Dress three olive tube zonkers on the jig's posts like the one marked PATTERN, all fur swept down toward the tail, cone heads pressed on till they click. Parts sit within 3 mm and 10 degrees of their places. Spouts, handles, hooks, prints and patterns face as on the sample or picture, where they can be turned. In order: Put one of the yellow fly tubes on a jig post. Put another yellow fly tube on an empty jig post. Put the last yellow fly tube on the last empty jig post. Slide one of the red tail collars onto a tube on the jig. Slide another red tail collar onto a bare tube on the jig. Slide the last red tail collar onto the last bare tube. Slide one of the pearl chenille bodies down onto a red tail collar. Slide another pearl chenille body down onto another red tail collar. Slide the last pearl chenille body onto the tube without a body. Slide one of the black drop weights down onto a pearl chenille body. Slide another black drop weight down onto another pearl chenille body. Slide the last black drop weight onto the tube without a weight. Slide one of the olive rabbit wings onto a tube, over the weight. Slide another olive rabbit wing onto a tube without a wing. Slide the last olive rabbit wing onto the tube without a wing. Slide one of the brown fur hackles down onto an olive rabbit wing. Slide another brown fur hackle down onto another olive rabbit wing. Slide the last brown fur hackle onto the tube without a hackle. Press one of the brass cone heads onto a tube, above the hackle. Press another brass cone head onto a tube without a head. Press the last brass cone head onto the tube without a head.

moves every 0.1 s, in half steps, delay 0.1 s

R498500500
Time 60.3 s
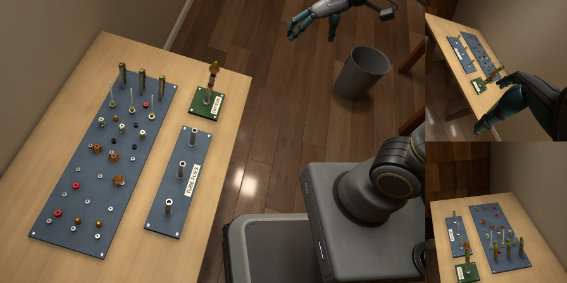C557 R581634412500600500400500492081t513490603i518589604m503590605e624580341

B502500495
B509498482
B518496464
B526494447
B531493436
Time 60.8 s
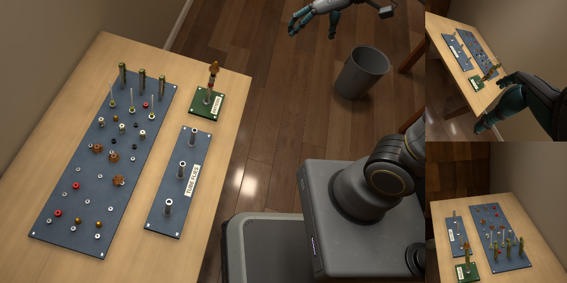C557 R581634416500600500400500499081t513490603i518589604m503590605e621580342

B534492431
B534491431
B531492437
B524494449
B516497466
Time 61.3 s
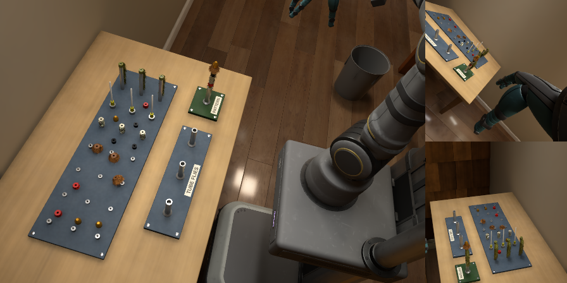C557 R584634430500600500402500522081t513490603i518589604m503590605e607580349

B507498484
hold
hold
hold
hold
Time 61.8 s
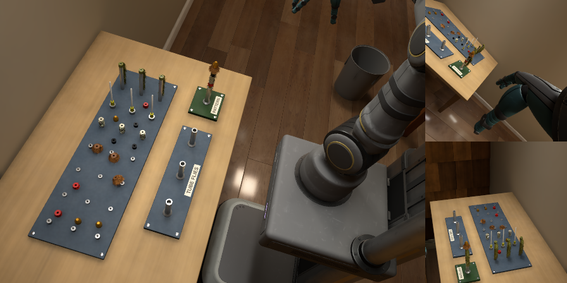C557 R586634433500600500403500526081t513490603i518589604m503590605e603580352

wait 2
Rm500499500
Ri498500500m500487500
Ri497500500m500460488
Ri496500500m501454471
Ri497500500m502465461
Rm502485470
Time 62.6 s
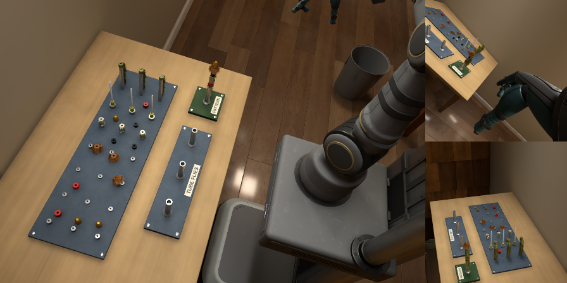C557 R586634433500600500403500526068t513490603i515589604m504552593e603580352

hold
Rm500499494
hold
R487496495t500505501i499495501m500500499
R470492487500498500500t500509500i499490499
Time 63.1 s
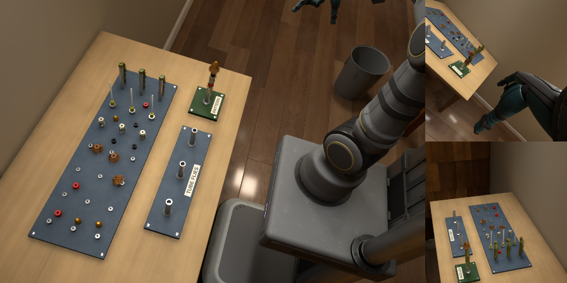C557 R586634433500600500403500526060t513490603i513589604m505537562e603580352

R439492475500494500500t500511495i500488494
R409500462500492502500t500513489i500487487
R384508451500488502500t500512487i500490488
R373518444500486502500t501511491i501490493
R367524443500484504500t500511496i501490498
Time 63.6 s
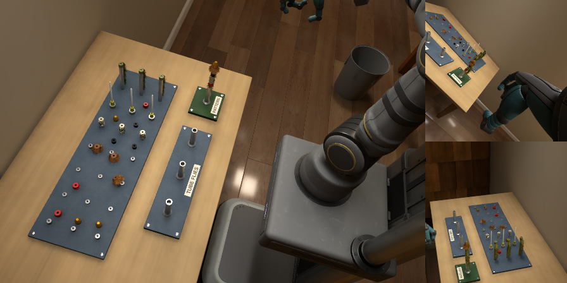C557 R571634427499600500402499521031t513509593i513568592m505537562e606580347

R367530443500484504500t501510499i502489500
R367532443498482504500t501511499i501489500
R369536442498482504500i501495500
R369538442498482504500i500496500
R371542444500482504500i500499500
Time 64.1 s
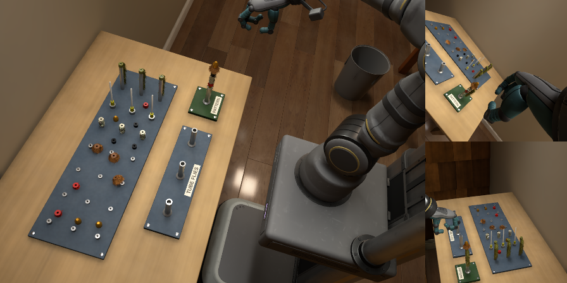C557 R545640415497600500401497510010t514523590i515555592m505537562e606580346

R371544444500482504500t500501498i502491496m500500499
R373548444500482504500t500498500i500499500m499500500
R375552446500482504500t500501500i500499500m500500501
R375554446500482504500t501511496i501492496m500500499
R377558447500482504500t500501501i499502501m501500500
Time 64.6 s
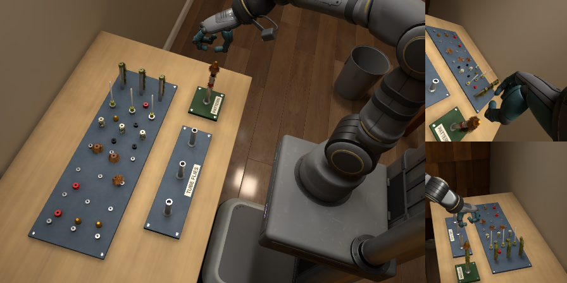C557 R520649404495600499400495497006t515525590i515551591m505537562e598580351

R379564447500482504500t500499501
R386574450500484504500m500500501
R392584454500486504500
R411588464500488504500
R437584473
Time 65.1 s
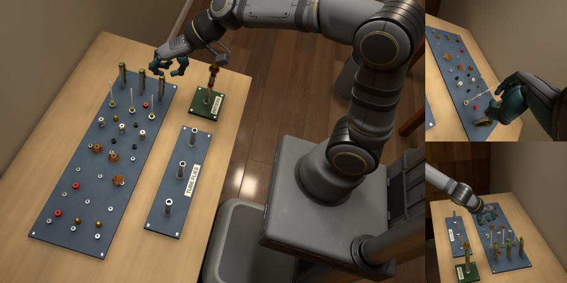C557 R497663394494600499401494486006t515526590i515553592m505537562e583583357

R464566486500494504500
R483538494
R494516501
R498504500
hold
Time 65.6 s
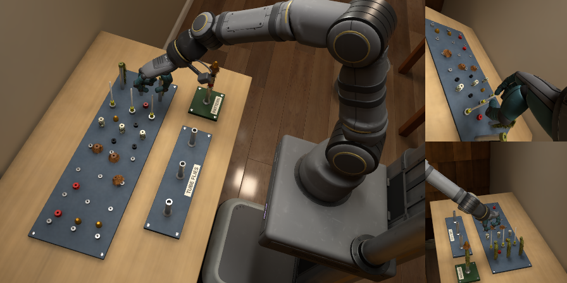C557 R491673391492600499402492482006t515526590i515553592m505537563e574587361

hold
R500512502
R502524502
R502532502498500498500
R502532502
R502528502
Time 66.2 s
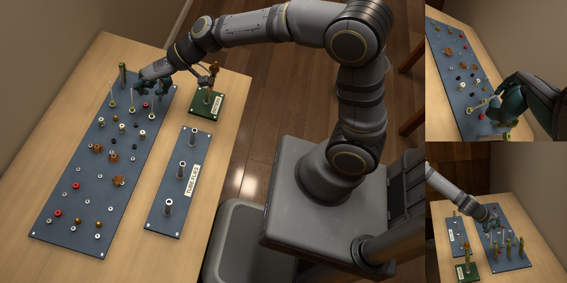C557 R491676391492600499402492482006t515526590i515553592m505537563e573588362

R500524500
R500516500
hold
hold
hold
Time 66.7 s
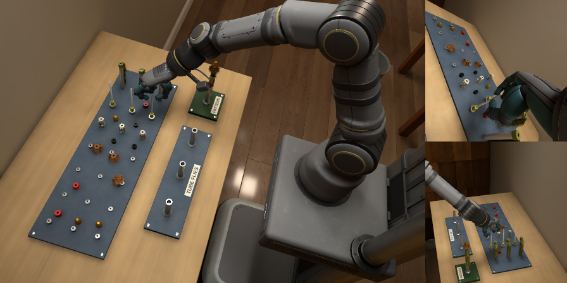C557 R491680391493600498402492482006t515526590i515553592m505537563e571589364

hold
Rt500505500i501495500
hold
Rt500505500i501495499
Ri500495499
Rt500502500i500495500
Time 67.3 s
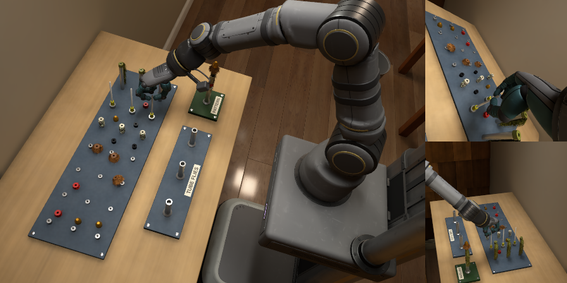C557 R491681391493600498402492482000t515531590i516548592m505537563e571589364

Rt500502500
Rt500499499i500500499
Rt501502498i501498497m500500498
R500490500m500500497
R500472500t500503499i500497499
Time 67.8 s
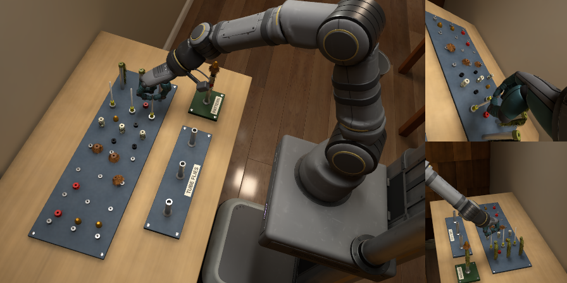C557 R491681391493600498402492482000t515532590i516545591m505537561e571589364

R508444495m500500497
R523420485
R543408473t500503499m500500497
R566410458
R583422448m500500497
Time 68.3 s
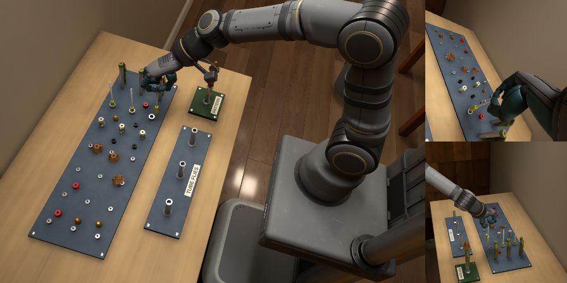C557 R495668388492600498402492482000t515532590i516545591m506537557e578585359

R596436441
R600456438
R598478439
R581502449
R553524466
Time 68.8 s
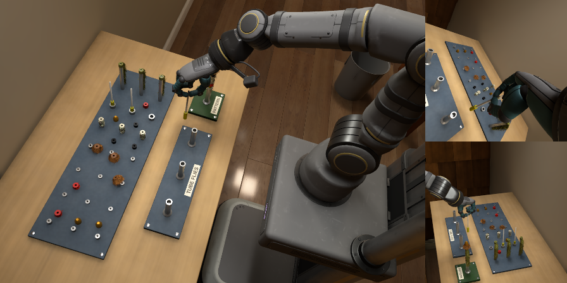C557 R513658377492600498402492483000t514532590i516545591m506537555e600580348

R526530483
R509524495
R502512500
hold
hold
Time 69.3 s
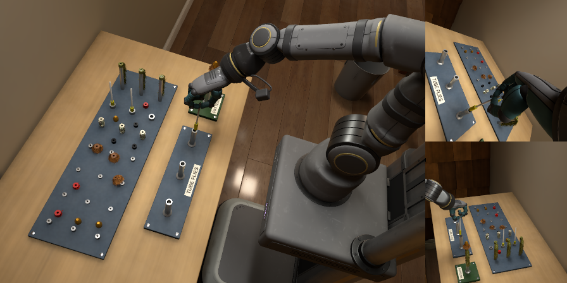C557 R519662373493600498402492482000t514532590i516545591m506537555e606580345

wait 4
R498500502
hold
hold
R496502502
R496506502
R496508502
R496508502
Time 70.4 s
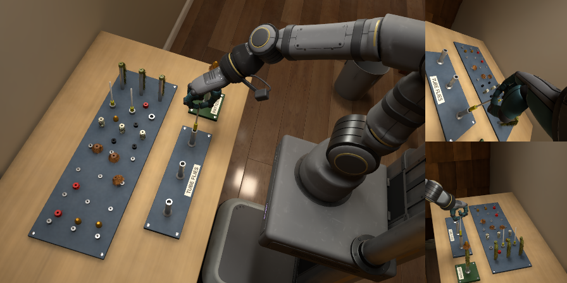C557 R518662374493600498402492482000t514532590i516545591m506537555e605580346

R498506502
R498506502
hold
R500504500
hold
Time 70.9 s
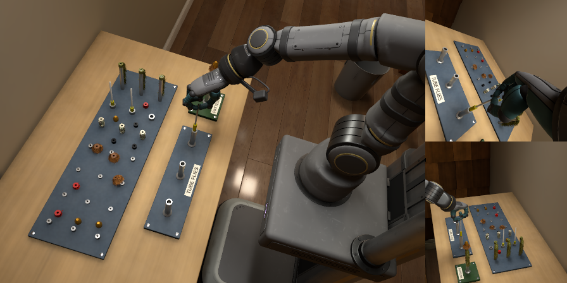C557 R518664374493600498402492482000t514532590i516545591m506537555e604580346

hold
hold
R498494502
R498490502
hold
hold
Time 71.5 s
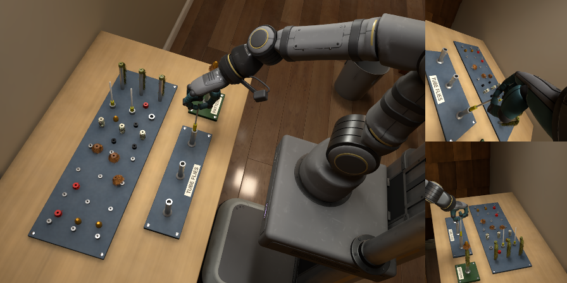C557 R518663374493600498402492483000t514532590i516545591m506537555e604580346

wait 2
R500502500
R500504500
R500506500
hold
R498506502t502503499i501497498m500501499
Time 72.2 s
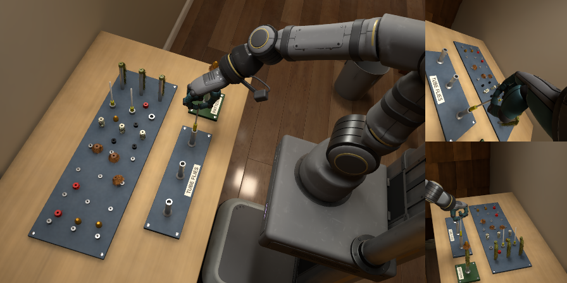C557 R518663374493600498402492482000t514532590i516545591m506537555e604580346

hold
hold
hold
R500496500
R500492500
